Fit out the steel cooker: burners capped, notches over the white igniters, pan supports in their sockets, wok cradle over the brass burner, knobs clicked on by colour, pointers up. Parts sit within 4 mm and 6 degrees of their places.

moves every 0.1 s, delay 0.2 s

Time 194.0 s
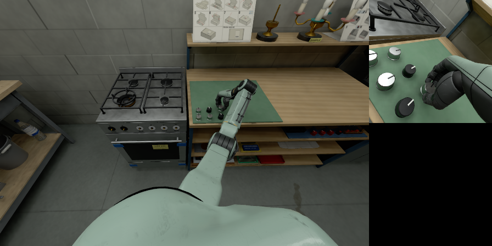C550 R563653413501600500463500593026t520534648i531579650m509578650r487549572e537618314 E471550

R500496500r500501497
hold
Rr500501498
hold
R499497499503501498500r500502498
R498494499505502495500
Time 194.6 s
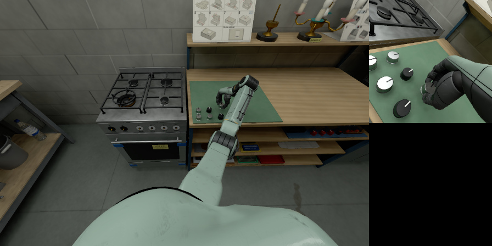C550 R563651413501600500463500593026t520534648i531579650m509578650r487550569e538617314 E471550

R493493501508503492500
R488494503510504490500t502517496i498489497m499492497
R484498505512505489500t503519495i498488497m499491497
R482500507513505488500t503522494i498487496m499490496
R480501506513505488500
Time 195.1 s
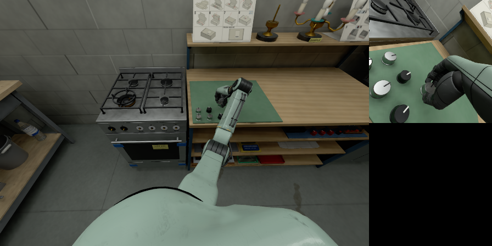C550 R559648414516597516469490594026t520533648i531578650m508578650r487552567e529630308 E471550

R479501505513504488500
R478501502514504489500
R478501499515504490500
R478500494515503490500
R477499491515502490500
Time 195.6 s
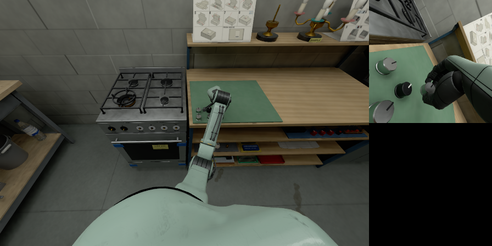C550 R549648417538584538473471592025t520534648i531578650m508577649r487552567e515646297 E471550

R476499486516502492500
R476499482517501493500
R474498477517500493500
R473498474516500494500
R472499471516499496500
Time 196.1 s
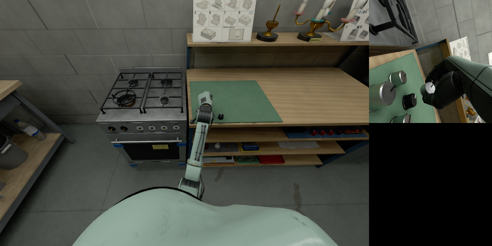C550 R536646409551563559469449580025t520534648i531578650m508577649r487552567e503660275 E471550

R471501470516497498500
R471504469515496500500
R471506469513495501500
R471510470512494502500
R471514472512494503500
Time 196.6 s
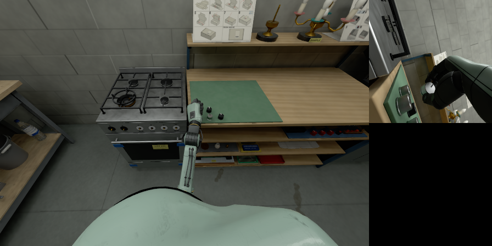C550 R520645393548542577464429561025t520534648i531578650m508577649r487552567e496667249 E471550

R472518474510493504500
R472521477509492505500
R474525479508492506500
R474530482507491507500
R476533484507491507500
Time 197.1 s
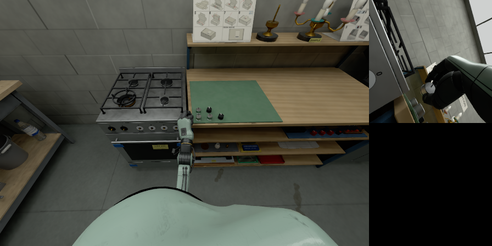C550 R504654379535529589463417541025t520534648i531578650m508577649r487552567e494667230 E471550

R478534486506491506500
R480534489505492506500
R483533491505492506500
R486531493506492505500
R488529495506492504500
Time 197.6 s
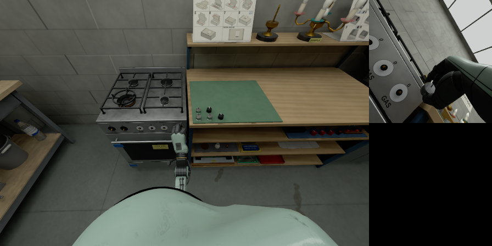C550 R492671372517520596468409525025t520534648i531578650m508577649r487552567e494667225 E471550

R490526498507492503500m500492497
R492521499507492502500
R495516500508493501500
R498511502508494500500
R500506503507495499500
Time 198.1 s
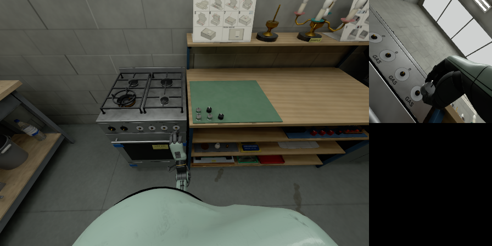C550 R486683370502506600470405506025t520534648i531578650m508577649r487552567e494668235 E471550

R502502503505496499500
Rt503519495m500493498
Rt503517496i498489497m500494499
R500500500500500500500t503515496i498490497m500495498
Rm500495498
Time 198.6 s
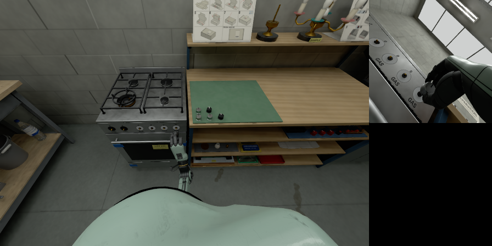C550 R486684371496498600469405497026t520533649i531578650m508578650r487552567e494668242 E471550

hold
R500499502
R500498508
R500497515500500499500
R500498517
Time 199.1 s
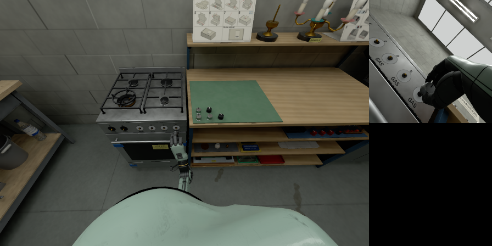C550 R486683372496498600469405497026t520533649i531578650m508577650r487552567e495667244 E471550

R500499515
R500499512
R499500510
R499500509
R500500508t501516496
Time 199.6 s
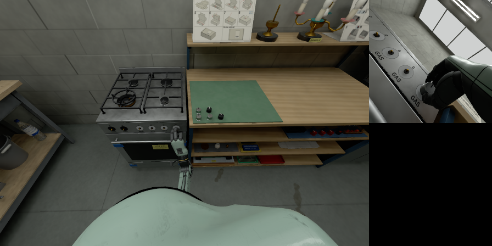C550 R486683380496498600469405497026t520533649i531578650m508577650r487552567e495667251 E471550

R500499505
Rt501517496i498489497
Rt502519495i498488497m500494498
Rt502521494i498487496m500493498
Rt503527491i498484495m500490496r500500501
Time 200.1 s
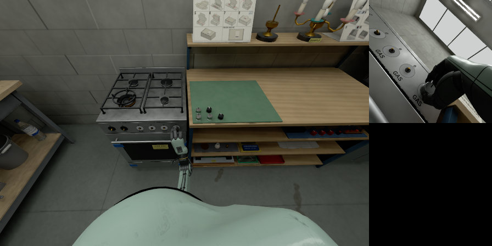C550 R485683381496498600469405497026t520533648i531578650m508577649r487552567e495667253 E471550

R501499507t505539484i497478492m499484493
R500499511t505540484i497477492m499483493
R500499514i497479493m499482492
R500499516t504540483
R500499517
hold
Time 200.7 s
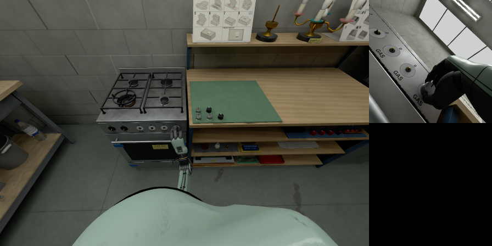C550 R485683383496498600469405497024t520534648i532578650m508577649r487552568e495666256 E471550

hold
R501498510
R501498504
R501499499
R501499495
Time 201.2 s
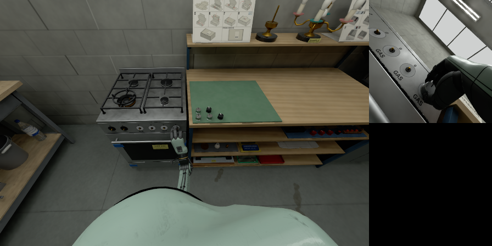C550 R485683382496498600469405497024t520534648i532578650m508577649r487552568e495666254 E471550

R500498495
hold
hold
R500499496t503531489i497485495m499486494
R500499497t501511497i499495498m500495498
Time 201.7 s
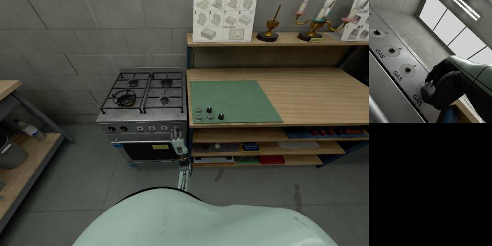C550 R486683381496498600469405497024t520534648i532578650m508577649r487552568e495667252 E471550

Rt500499500i500501500m500501500
hold
Rm500501500
R501500496t500500499i500501500m500501500
R500500486t500498500i500503500m500503500
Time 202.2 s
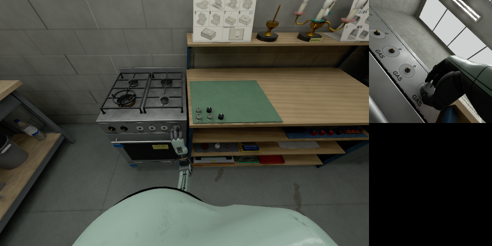C550 R486683381496498600469405497029t520531649i532579650m508578650r487552568e495667252 E471550

R500499477500501500500t500495500i500506500m500506500r500498503
R500498480496503501500t500493500i499507499m500508500r500499506
R500496490493505502500t500495500i499505500r500499506
R500493497491506502500t500498500i499502500r500499506
R502489499491506502500r500498505
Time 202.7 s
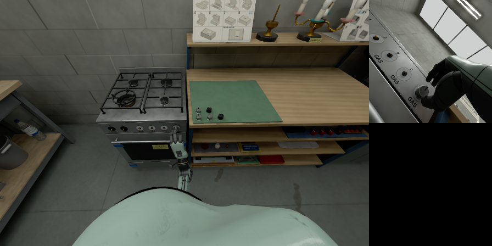C550 R486682373502506600470405506044t520524648i531587650m508587650r487550574e494668240 E471550

R504485500491506501500t500501500r500498504
R505483501491506501500r500499503
R506480503492506501500
R507479505492506500500
R508478506492505500500
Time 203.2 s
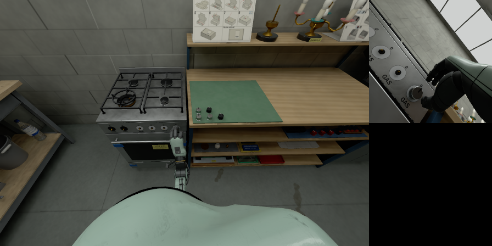C550 R489675374511521597474406524044t520525648i531588650m508587650r487548579e494667228 E471550

R508477506492504500500
R509476507492504500500
R509476507492504500500
R509477508492502499500
R510478510492501499500
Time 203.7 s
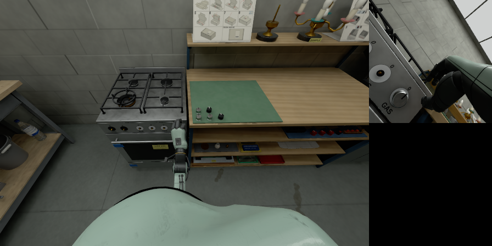C550 R494663377519537591477412541044t520525648i531587650m508587650r487548580e494667227 E471550

R511479511492501499500
R510481512492500499500
R510482513491499499500
R511484515491498499500
R512486517491497499500
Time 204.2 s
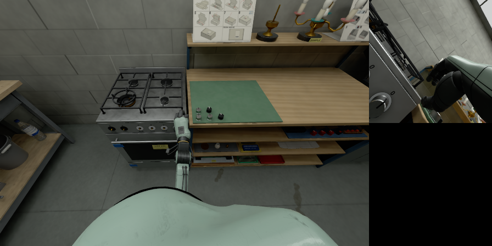C550 R499652384520552583474421556044t520525648i531587650m508587650r487548580e494668236 E471550

R513488518490496499500
R514490520490495499500
R515493521490495500500
R516495522488494500500
R517496523487494500500
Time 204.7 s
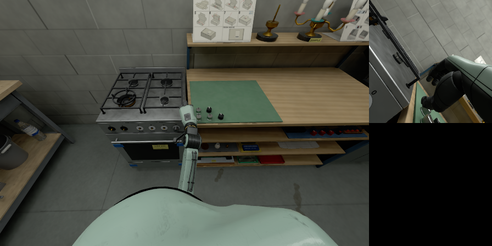C550 R506647393515565574469432566044t520525648i531587650m508587650r487548580e497666255 E471550

R519497523486494501500
R520499522485494501500
R519499519484495501500
R518499517483495502500
R516499514482496502500
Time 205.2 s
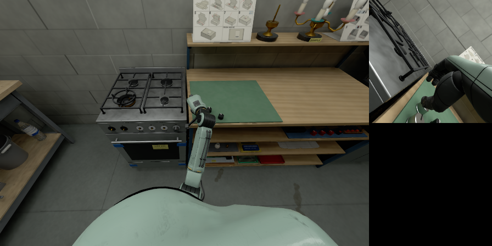C550 R515647404507583555461451578044t520525648i531587650m508587650r487548580e507657280 E471550

R514500511482497502500
R512500508482498502500
R510500507482499502500
R507501505482499501500
R504502503482499500500
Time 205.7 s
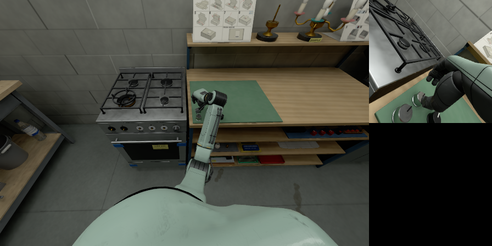C550 R523648409500597524458478588044t520525648i531587650m508587650r487548580e516643301 E471550

R502503502485499500500
R501503502489499500500
R501502501
R500500500499499500500
hold
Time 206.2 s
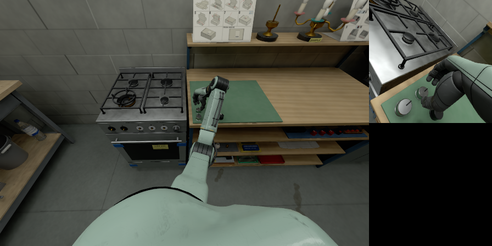C550 R524650409500600500456500590044t520525648i531587650m508587650r487548580e518632311 E471550

hold
R500508501
R500516502500500499500
R500519502
R500517501t500501500i500498500m500499500
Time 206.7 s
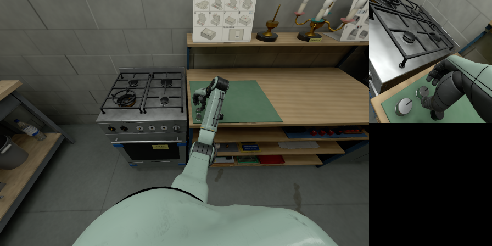C550 R524653410500600500455500589044t520525648i531587650m508587650r487548580e518632311 E471550

R500514500t500504500i500495500m500495500
R500510500t500508500i500492500m500492500
R500505500t499510500i500490500m500490500
Rt499510500i500489500m500489500
Rt500497500i500500499m500495500
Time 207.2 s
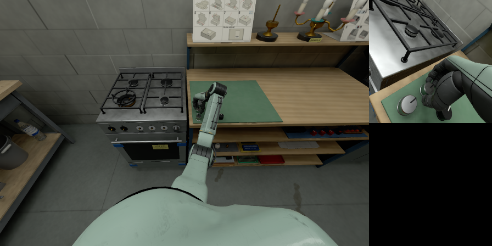C550 R524660410501600500455500589030t520531648i531580650m508579650r487548580e517634309 E471550

Rt501507498i499496498m500498498r500500499
Rt502517495i498493497m500496496r500500496
R500499500t502518495i499492498
R500491500t502516496m500495498r500500496
R500483500i499491498m500493498r500500497
